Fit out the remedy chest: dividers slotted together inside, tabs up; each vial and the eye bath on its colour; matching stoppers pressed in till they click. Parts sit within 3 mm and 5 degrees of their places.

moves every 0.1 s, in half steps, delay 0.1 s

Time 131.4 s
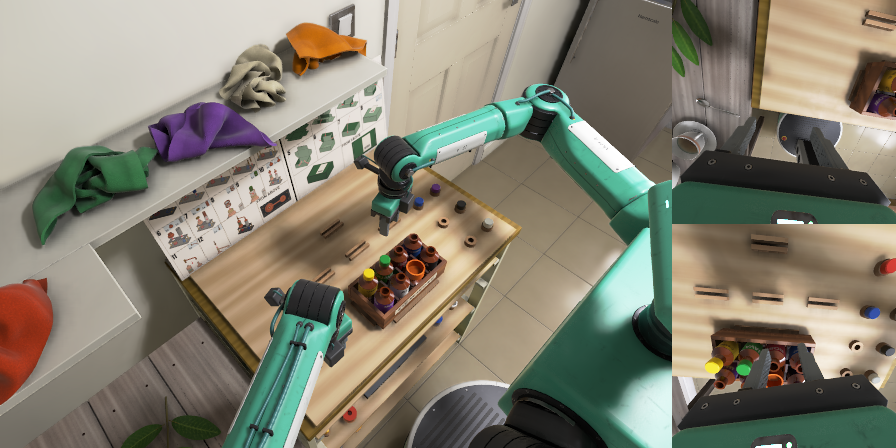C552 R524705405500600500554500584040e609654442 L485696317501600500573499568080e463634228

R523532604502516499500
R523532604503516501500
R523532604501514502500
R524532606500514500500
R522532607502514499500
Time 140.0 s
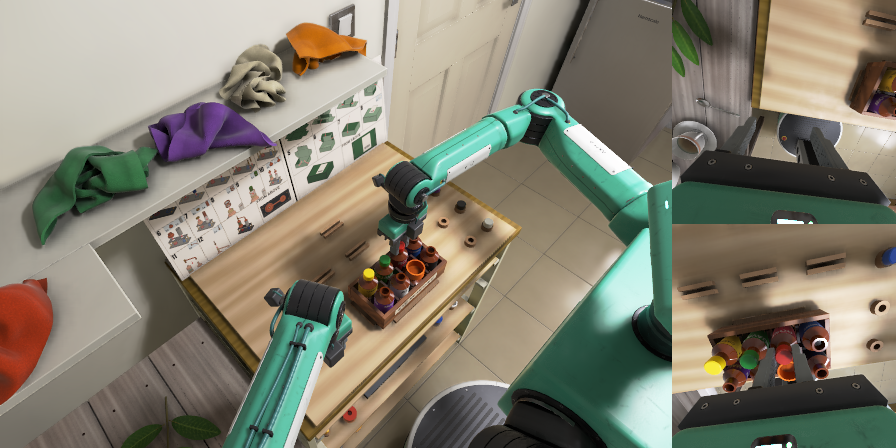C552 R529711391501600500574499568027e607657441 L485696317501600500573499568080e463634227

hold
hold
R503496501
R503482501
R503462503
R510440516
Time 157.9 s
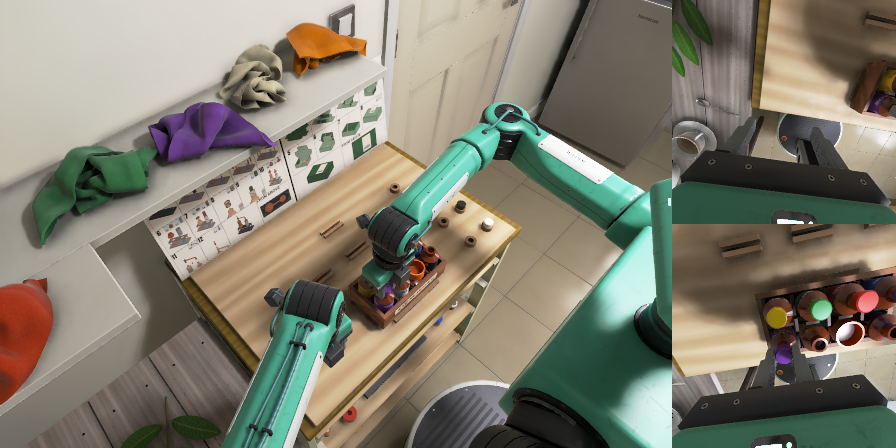C552 R519711363500600501574499568024e584655428 L485696317501600500573499568080e463633228

R504530501
R503530501
R504528501499500498500
R504512501
R504500501
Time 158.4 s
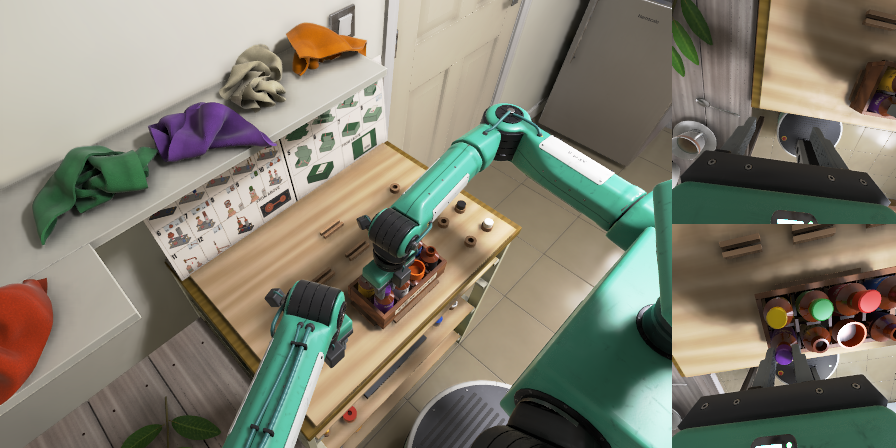C552 R518711363499600501574500568024e584656428 L485696317501600500573499568080e463633228

R504492501
R504486501
hold
R504492499
hold
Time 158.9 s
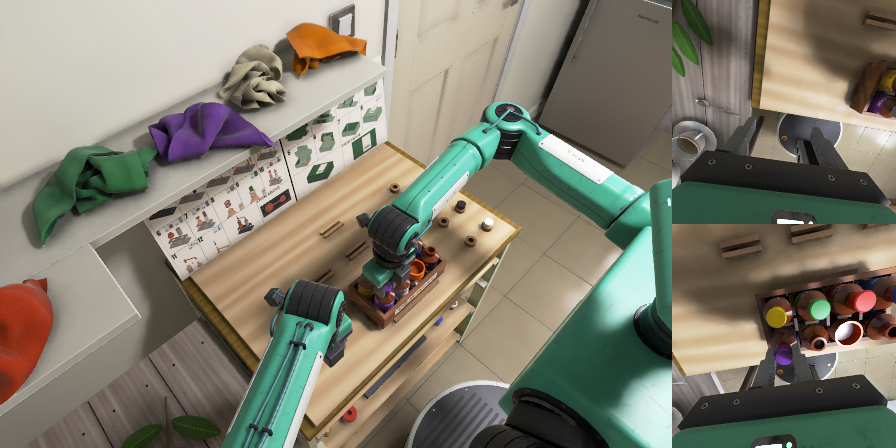C552 R519710363500600501574499568024e584655428 L485696317501600500573499568080e463633228

hold
hold
R502504499
R502510499500500500517
R502508499
hold
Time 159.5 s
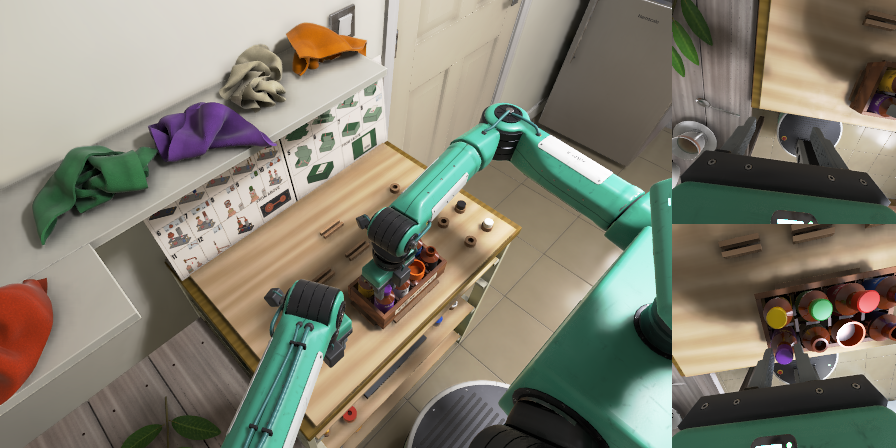C552 R518711363500600501574499568039e584656428 L485696317501600500573499568080e463633228

hold
R504496501
R504478501
R505458502
R517436513
R535428526
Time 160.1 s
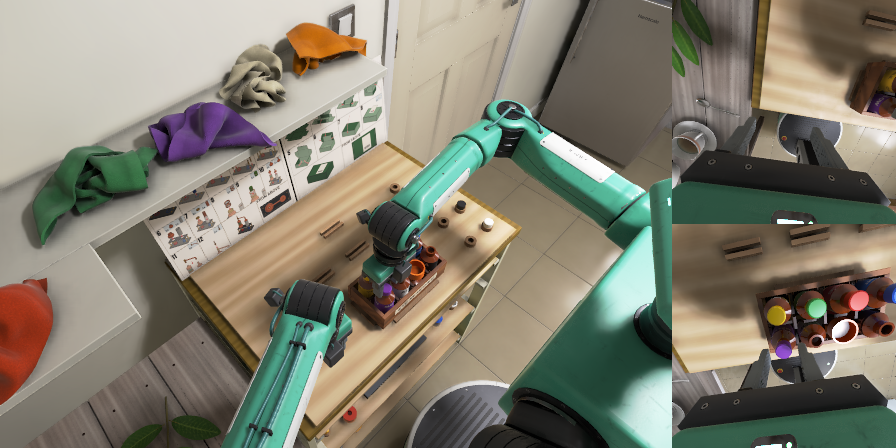C552 R519706363500600501574499568041e585654428 L485696317501600500573499568080e463633228

R559452545
R578488561
R585514569
R586526567e598516547
R585530565
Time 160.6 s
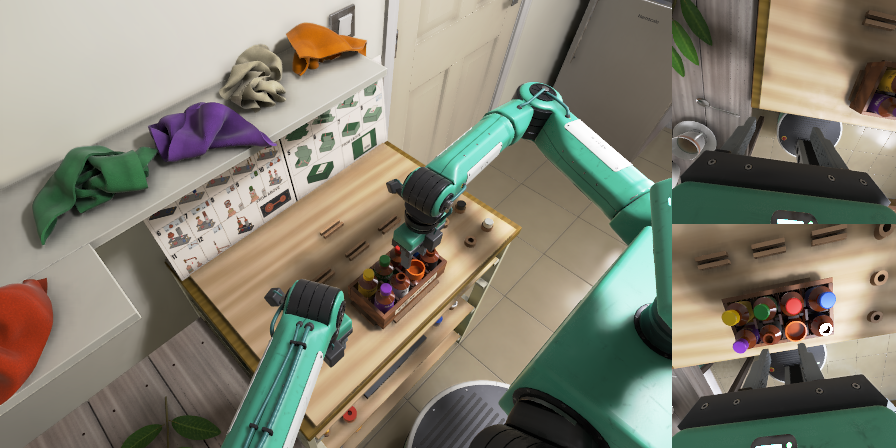C552 R539701379499600501574500568041e607651441 L485696317501600500573499568080e463633228

R583528565
R583528565
R583528565
R583528565
R584528567e620512507
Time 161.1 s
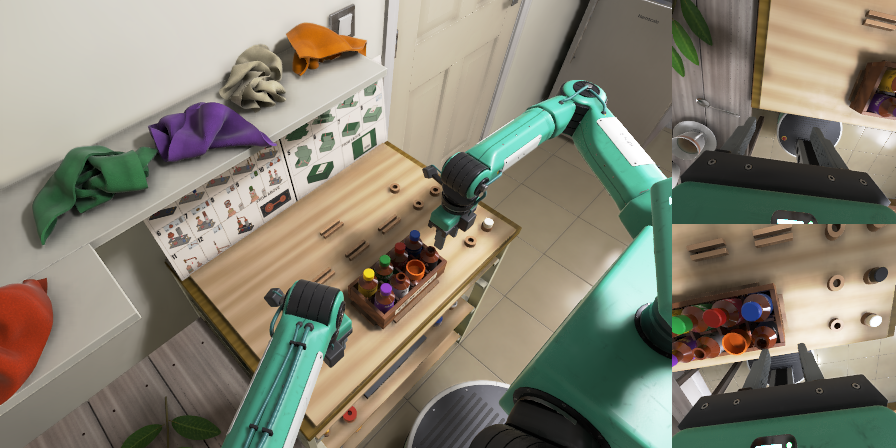C552 R558708395499600501574500568041e631656448 L485696317501600500573499568080e463633228

R584526567
R583526565
R583526564
R583528565
R581534564
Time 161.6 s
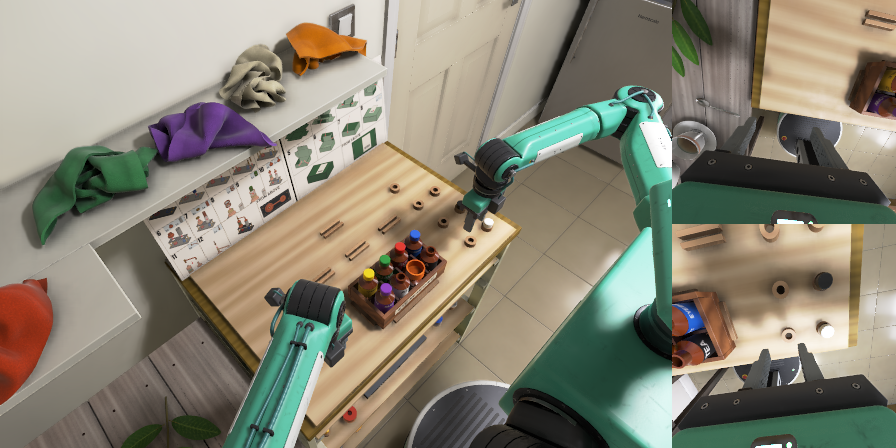C552 R580715413499600501573500568041e664660447 L485696317501600500573499568080e463634227

R575540560e593506468
R556542541
R532536523
R512524509
hold
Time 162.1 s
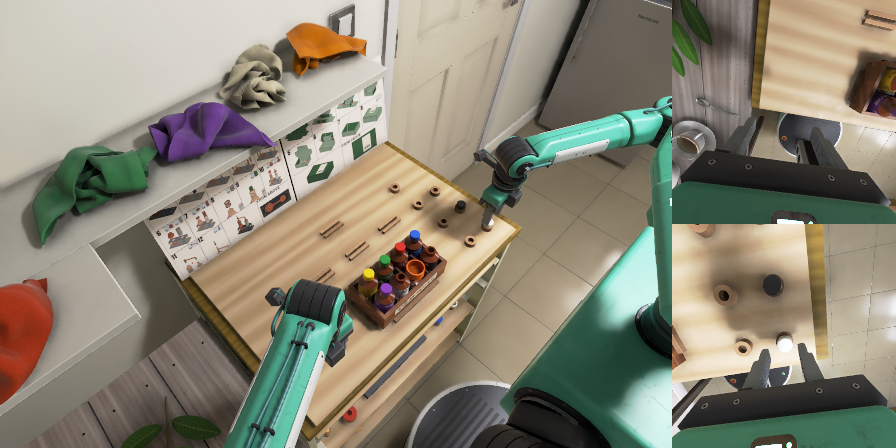C552 R594726424500600501573500568041e685663440 L486696317501600500573499568080e463634228

R502498499500500500500
hold
hold
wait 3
R499498498
R497498497
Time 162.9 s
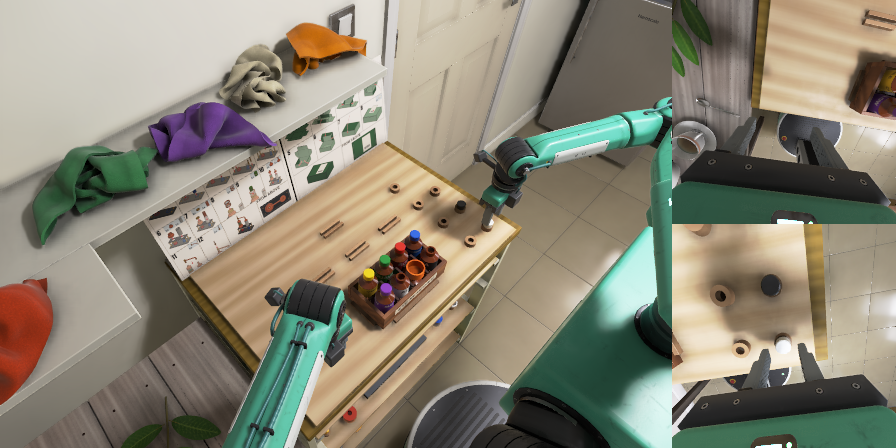C552 R594726425500600501573500568041e686663440 L485696317501600500573499568080e463634228

hold
hold
hold
R502516499
R502530499
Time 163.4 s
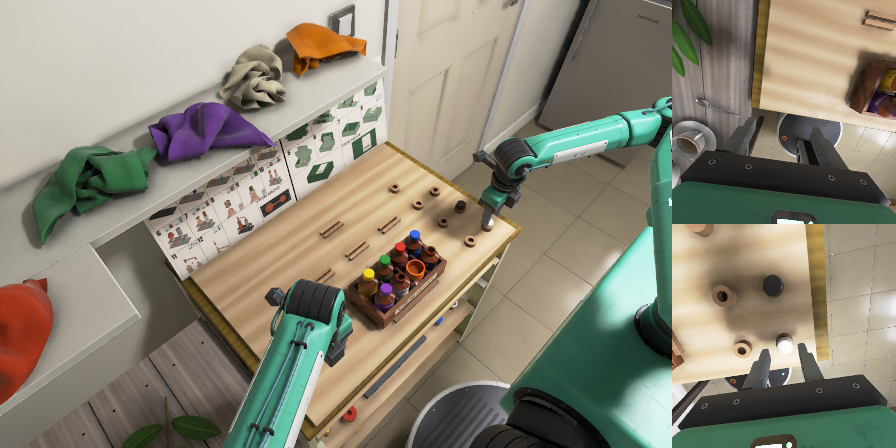C552 R594726424500600501573500568041e685663440 L485696317501600500573499568080e463634228

R501532497
R501522497
R502512499
hold
hold
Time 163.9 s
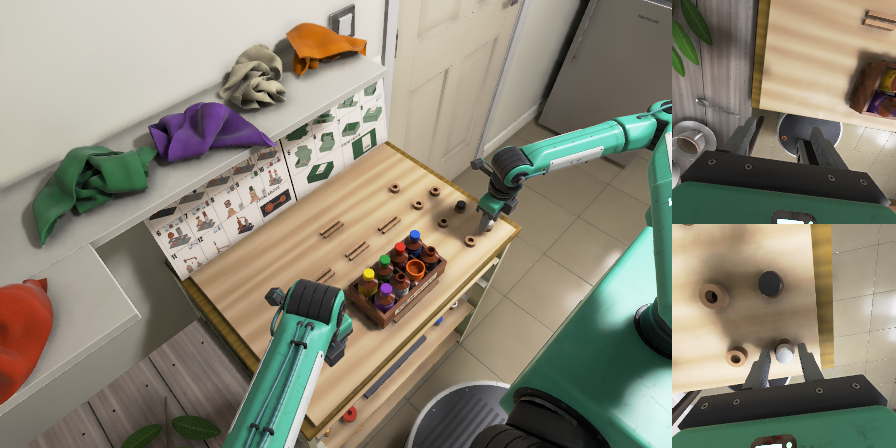C552 R594733424500600501573500568041e685665440 L485696317501600500573499568080e463634228

R501498497500500500472
hold
hold
hold
R500494500
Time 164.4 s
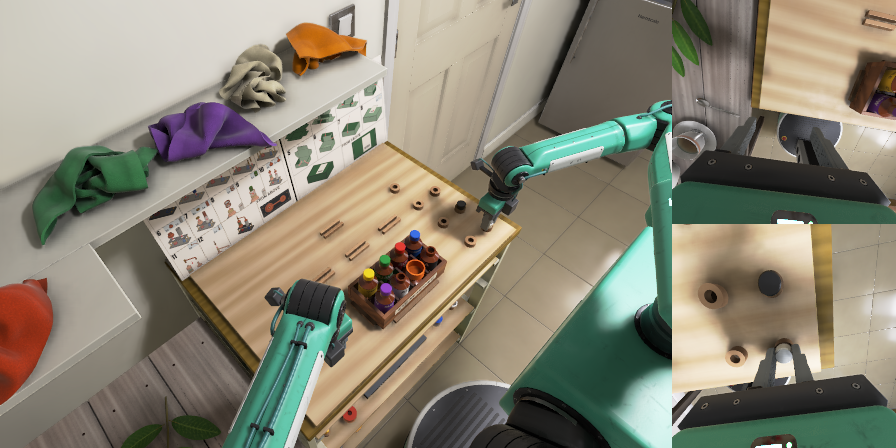C552 R594732424500600501573500568024e685665440 L485696317501600500573499568080e463634228

R500478500
R499456496
R490432489
R475418479
R454426461
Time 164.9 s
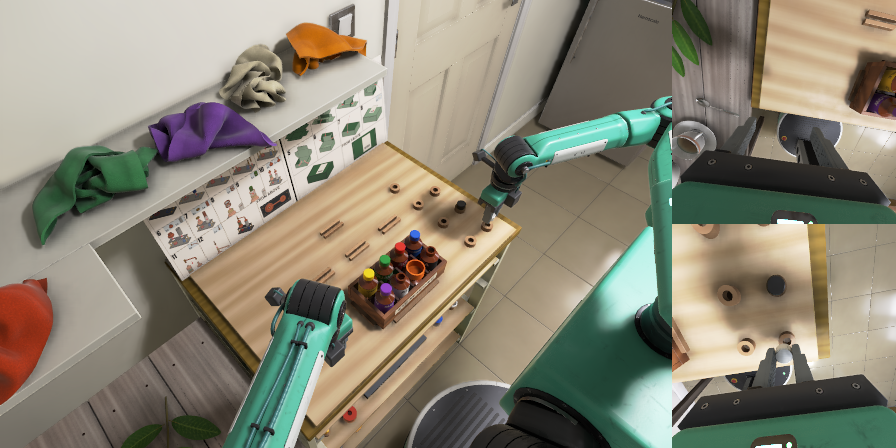C552 R591719422500600501573500568024e682662441 L486696317501600500573500568080e463634228

R436442447e410478533
R424460438e389480530
R420470433e384484525
R420478431e376488517
R420476431e378488510
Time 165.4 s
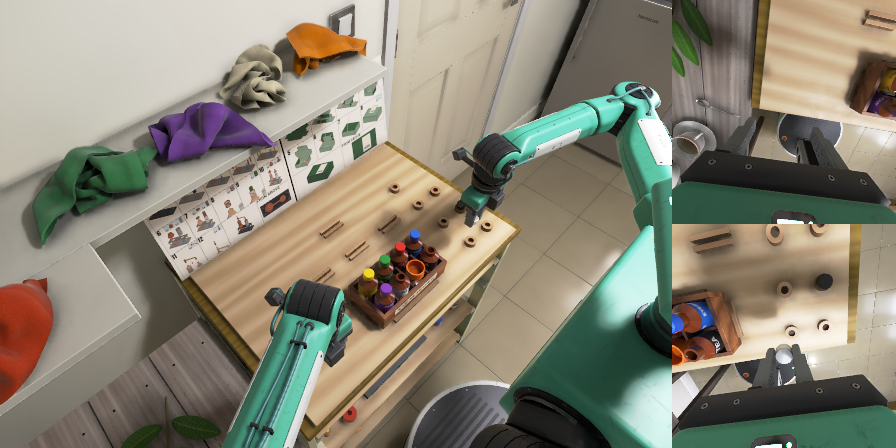C552 R574710408500600501573499568024e661658447 L485696317501600500573500568080e463633228

R418476434e379484501
R418478434
R418478432
R420476431
R420476433
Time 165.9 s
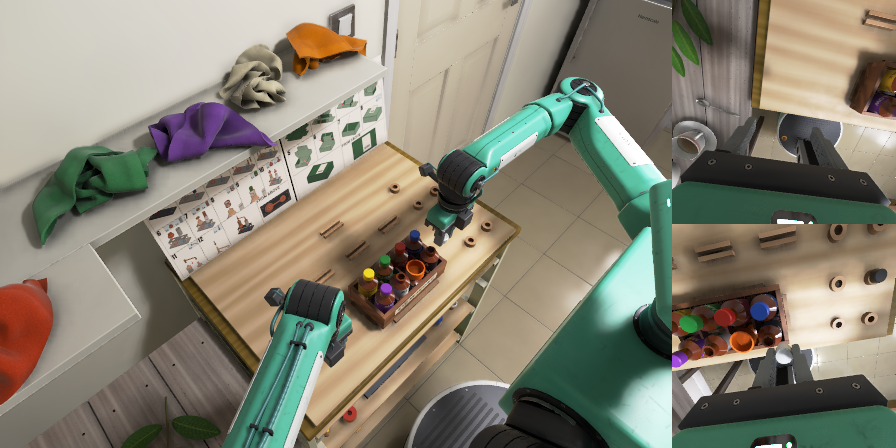C552 R549703388500600501573499568024e622653446 L485696317501600500573499568080e463634228

R421478435
R421488435e398484460
R426500438
R448518455
R473534478
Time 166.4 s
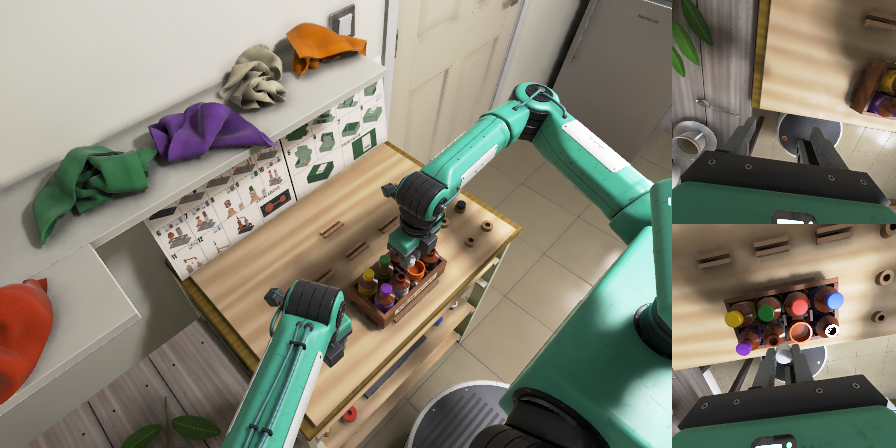C552 R530701373501600501573499568024e600650437 L485696317501600500573499568080e463633228

R492524495
R502508499
hold
hold
hold
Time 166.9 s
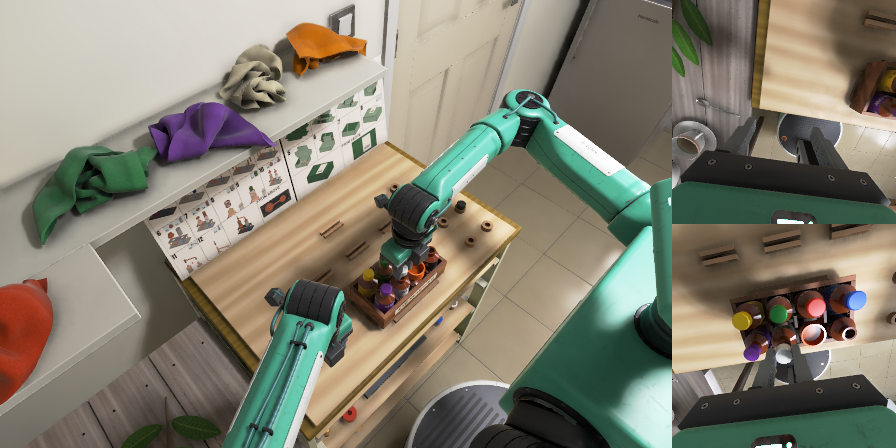C552 R528705372500600501573500568024e596653435 L485696317501600500573499568080e463633228

hold
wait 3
R504498501
hold
R504498501
hold
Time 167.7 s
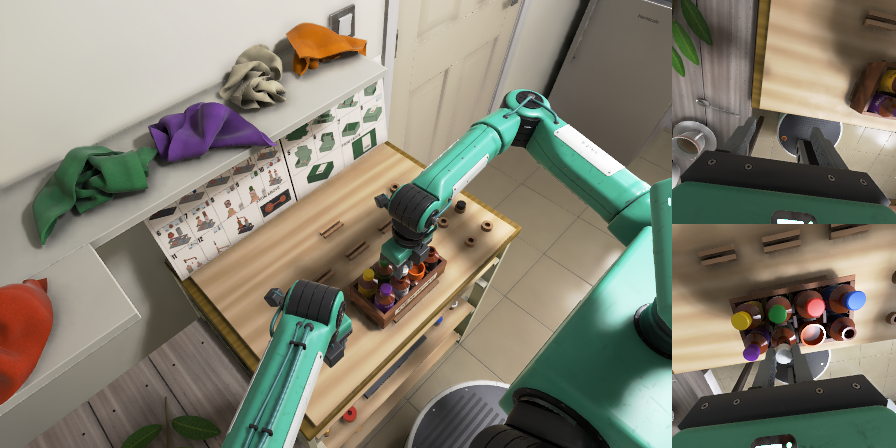C552 R528705372500600501573500568024e596653435 L485696317501600500573499568080e463633228

hold
R502508499
R502518499
R502522499
R502518499
R502518499501500502500
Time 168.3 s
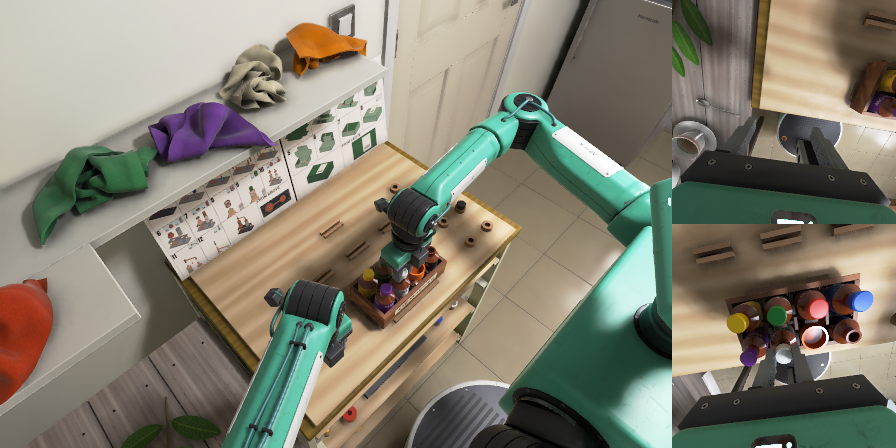C552 R528709372500600501573499568024e596655436 L485696317501600500573499568080e463633228

R504520499
R504522499
R504530499
R502530499
R503528501
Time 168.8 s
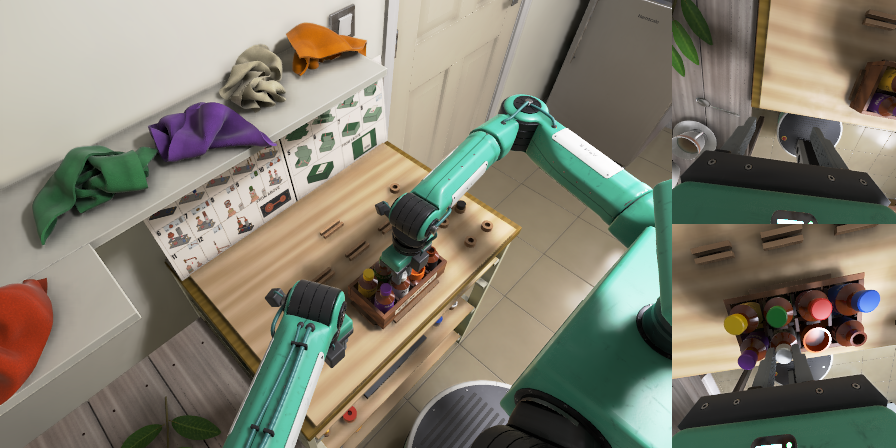C552 R528711372499600501574500568024e596656436 L486696317500600500573499568080e463633228

R504512501
R504498501
R504492501
R504486499
R504486499
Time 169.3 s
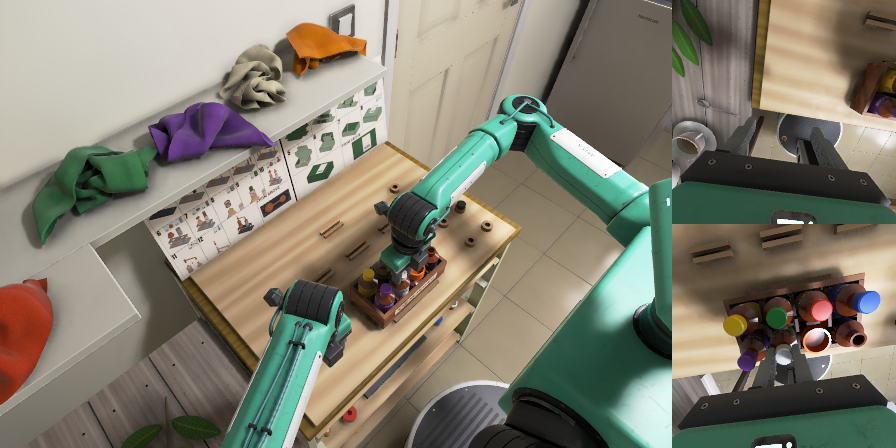C552 R528711372500600501573500568024e596656436 L485696317501600500573499568080e463633228

hold
hold
hold
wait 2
R502504499
R502510499500500500517
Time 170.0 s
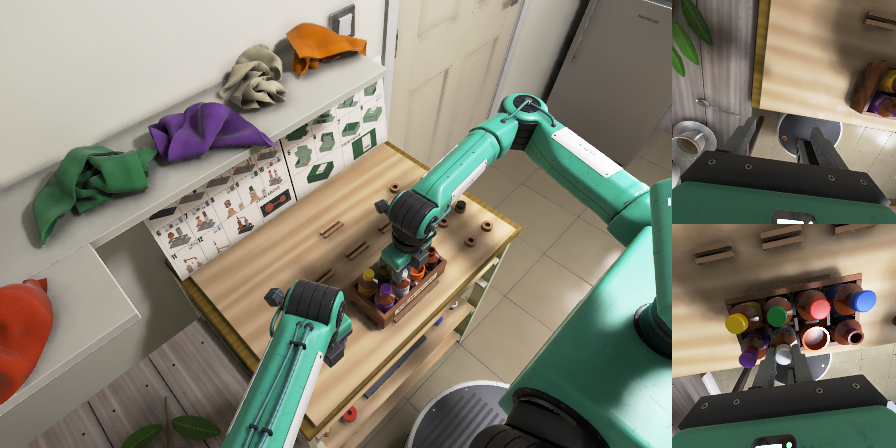C552 R528710372499600501573500568024e596655436 L485696317501600500573499568080e463633228

R502508499
hold
R504500501
R504496501
R504478501
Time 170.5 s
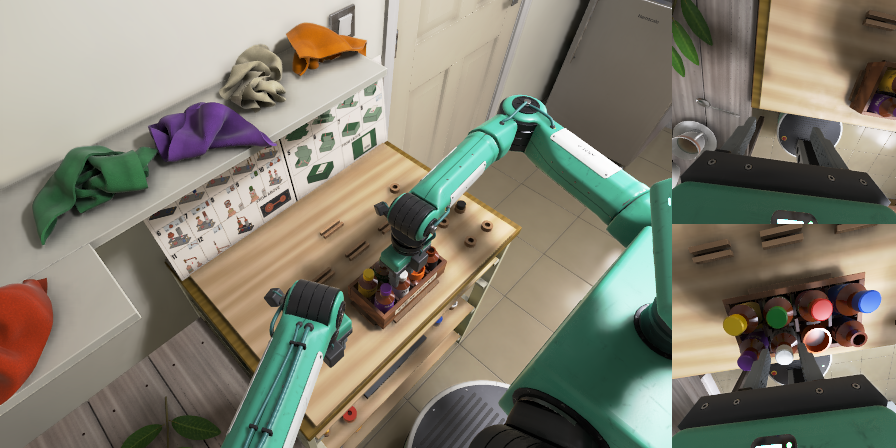C552 R528711372500600501573500568041e596656436 L485696317501600500573499568080e463633228

R506458504
R519444523
R536442546
R555464569
R565492585
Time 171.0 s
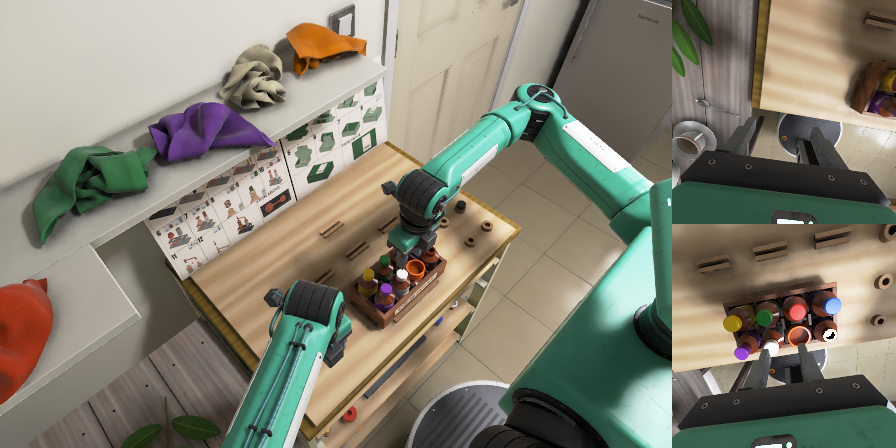C552 R533700378499600501573500568041e601651438 L485696317501600500573499568080e463633228

R569510590
R569516590e604508528
R568516588
R568516588
R568516588
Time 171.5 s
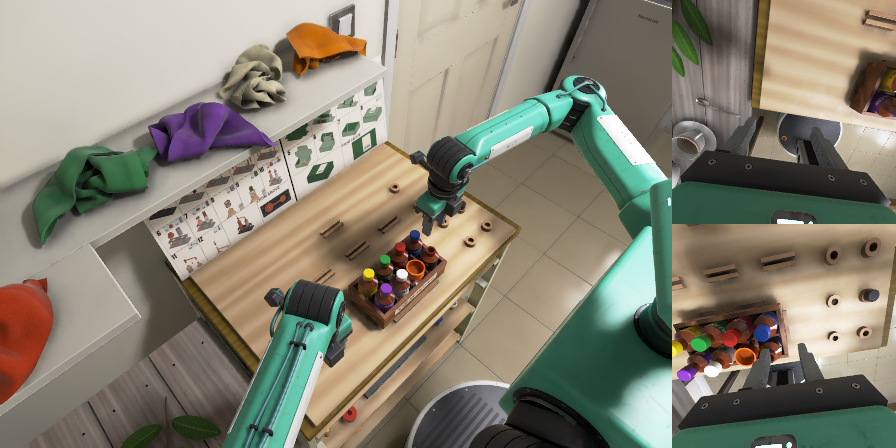C552 R551703402499600501573500568041e629653447 L485696317501600500573499568080e463634228

R566516589
R566516589
R566516589
R566520589e588508489
R565528585e578508486
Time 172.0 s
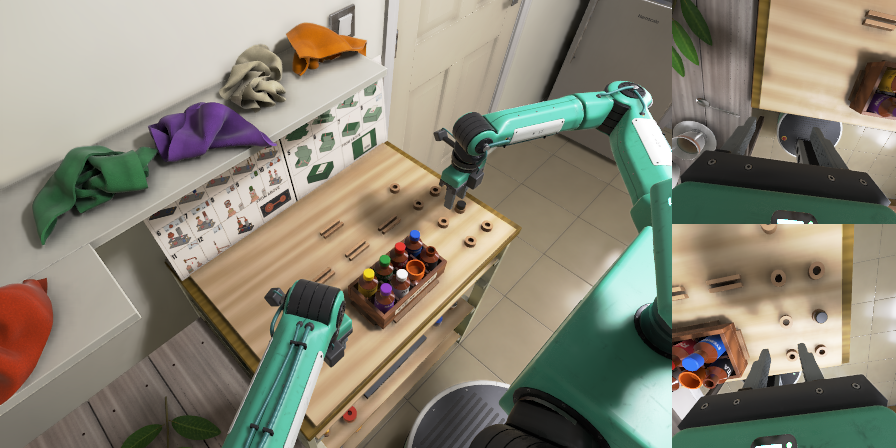C552 R568708426499600501573500568041e657658448 L485696317501600500573499568080e463634228

R553550570
R541572553
R524572530
R510556511
R504530501
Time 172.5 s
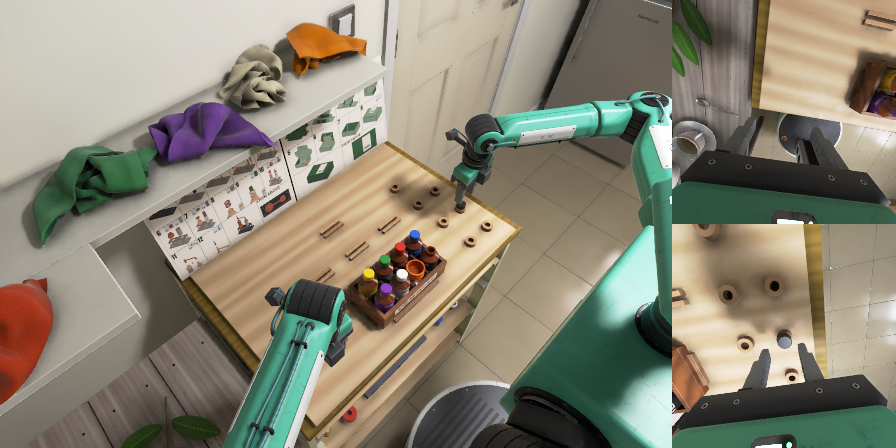C552 R579723441500600501573500568041e672663445 L485696318501600500573499568080e463633228

R502510499
hold
hold
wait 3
R499496496
hold
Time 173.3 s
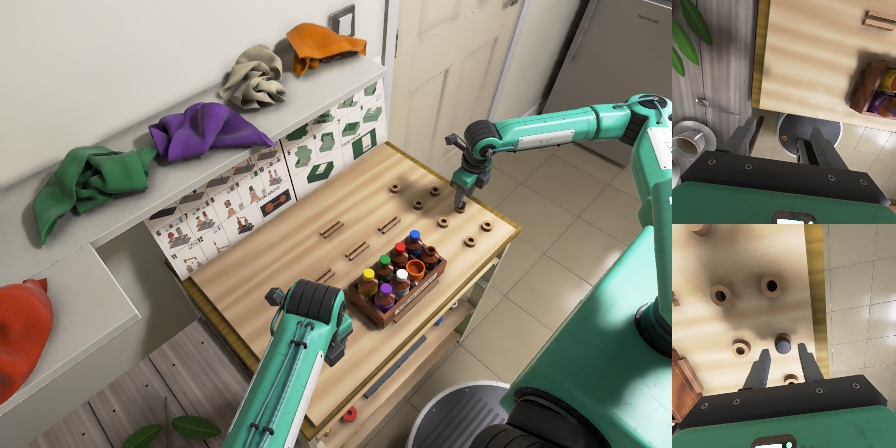C552 R579726441500600501573500568041e672664445 L485696317501600500573499568080e463633228

R499498498
hold
hold
R502514499 Le501508502
R502530499
R502532499
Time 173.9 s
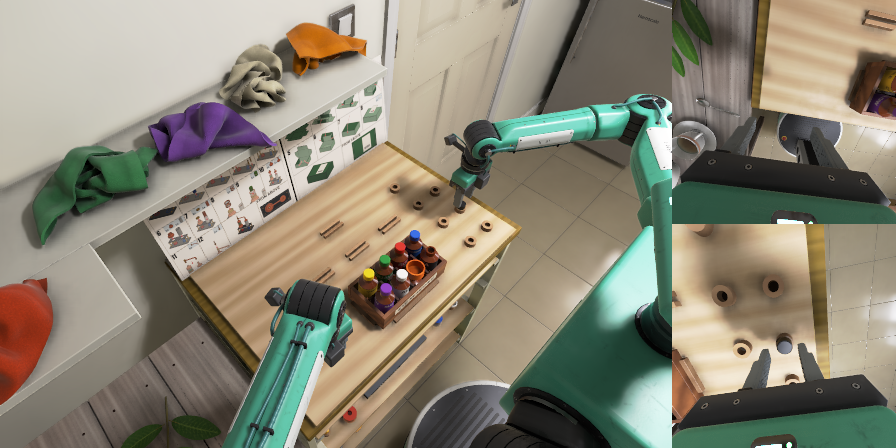C552 R579727441499600501573500568041e672665445 L485696317501600500573499568080e463634228

R500520500500500500500
R502512499
hold
hold
R501498497500500500472
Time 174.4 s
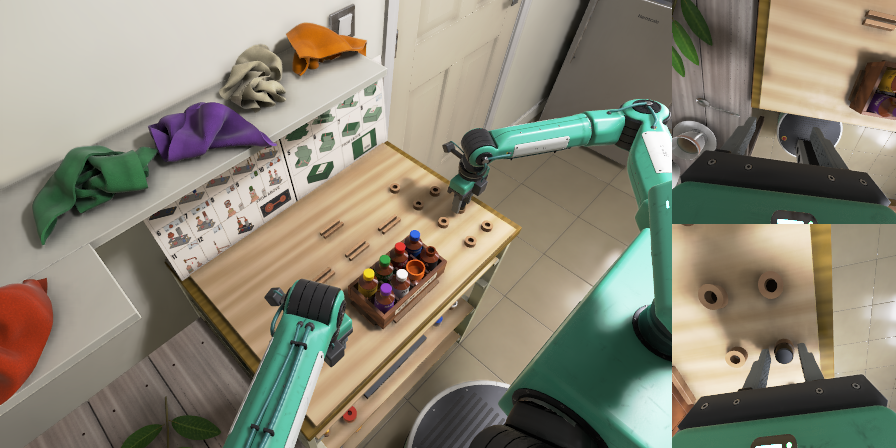C552 R579732441500600501573500568041e671668445 L485696317501600500573499568080e463634228

hold
hold
hold
R502494499
R501476497
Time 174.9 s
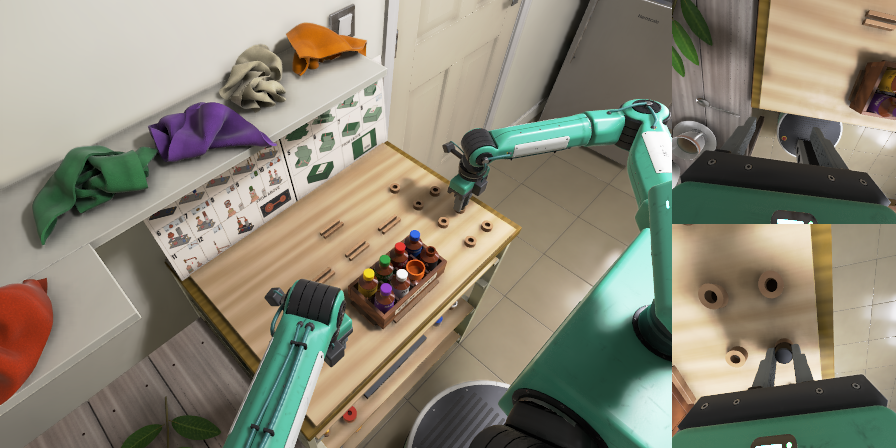C552 R579732441500600501573500568024e671668445 L485696317501600500573499568080e463634228

R497456492
R483438472
R467430446
R455440423
R446454411e423480515
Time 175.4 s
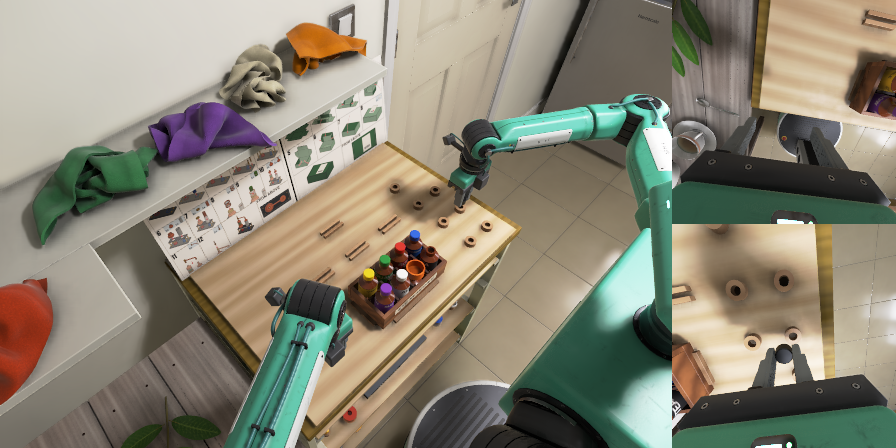C552 R575721435500600501573500568024e668664446 L486696317501600500573500568080e463634228

R444462405
R444464405
R446464405
R444466405
R444466405e395480493
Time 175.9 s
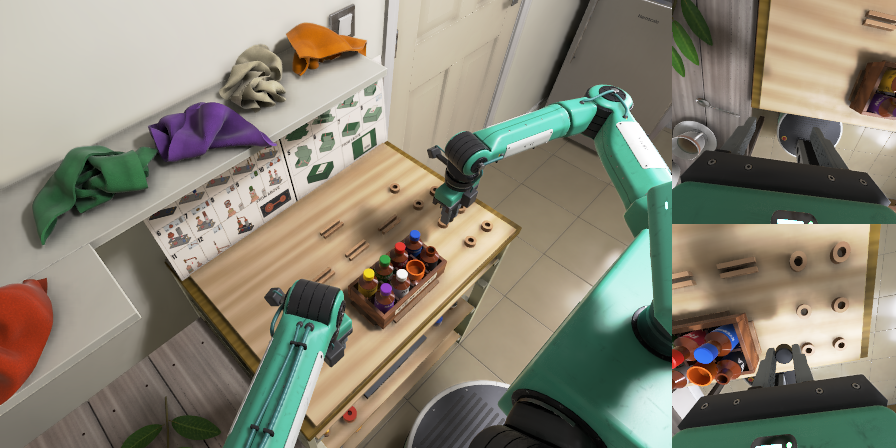C552 R560710411500600501574499568024e645660449 L485696317501600500573499568080e463635228

R448472410e400478488
R459486430
R473500450
R487502475
hold
